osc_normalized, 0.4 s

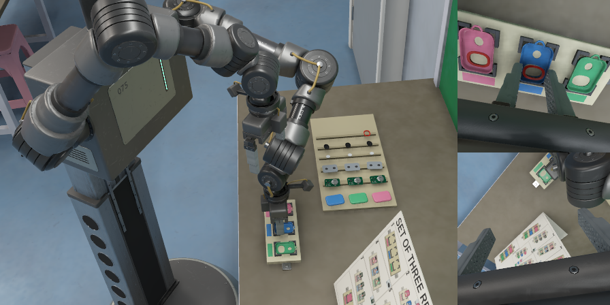R 457 8 421, 0 0 -100, 0 100 0, 110. L 410 110 32, 0 0 -100, 52 -86 0, 31. Camera 986 -834 1349, -44 59 -68, 85 52 -11

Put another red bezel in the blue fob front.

[0.000, 0.000, 0.000, 0.000, 0.000, 0.000, -1.00, 0.015, 0.004, 0.003, 0.000, 0.000, 0.000, 0.39]
